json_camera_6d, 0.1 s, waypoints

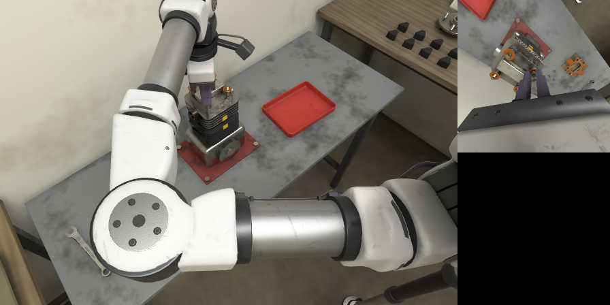R -48 -121 658, 3 54 84, 5 84 -54, 12. Base. Camera 1458, -4 -55 -84
{"arm": {"position": [-0.048, -0.121, 0.658], "rotation": [0.998, -0.062, -0.001, 0.051, 0.839, -0.542], "gripper": 0.012}, "base": [0.000, 0.000, 0.000]}

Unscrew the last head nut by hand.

{"arm": {"position": [-0.049, -0.122, 0.659], "rotation": [0.938, -0.308, 0.156, 0.344, 0.784, -0.516], "gripper": 0.000}, "base": [0.000, 0.000, 0.000]}
